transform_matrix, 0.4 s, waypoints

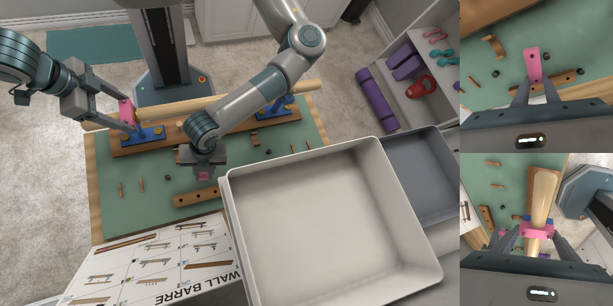R 500 -138 210, 0 41 -91, -100 0 0, 86. L 699 42 70, 21 -4 -98, 19 98 0, 32. Base. Camera 838 16 772, -27 18 -95, 25 96 11
right matrix: 0.002 -1.000 0.001 0.500 -0.914 -0.002 0.406 -0.138 -0.406 -0.002 -0.914 0.210; gripper: 0.086
left matrix: -0.958 0.191 0.213 0.699 0.186 0.982 -0.040 0.042 -0.217 0.001 -0.976 0.070; gripper: 0.032
base: 0.000 0.000 0.000

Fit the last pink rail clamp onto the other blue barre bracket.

right matrix: 0.002 -1.000 0.001 0.501 -0.914 -0.001 0.405 -0.137 -0.405 -0.002 -0.914 0.209; gripper: 0.076
left matrix: -0.969 0.127 0.213 0.646 0.123 0.992 -0.029 0.162 -0.215 -0.002 -0.977 0.179; gripper: 0.021
